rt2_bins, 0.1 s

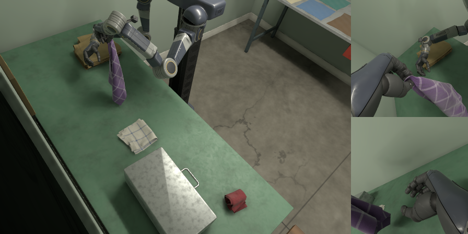R 488 -153 970, 10 97 -24, 99 -10 1, 27, tips 15 26 125, 21 68 125, 4 68 126, -13 69 122, -28 70 109. L 480 42 1243, -2 -14 -99, 9 99 -15, 0, tips 13 -48 122, 20 -55 125, 4 -56 125, -13 -50 122, -27 -53 109. Base. Camera 946 981 2041, -44 -40 -80, -76 64 10

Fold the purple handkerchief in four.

0 128 128 128 128 128 128 183 128 128 128 128 128 128 128 128 128 128 128 128 128 128 128 128 128 128 128 128 128 255 128 128 128 128 128 128 128 128 128 128 128 128 128 128 128 128 128 128
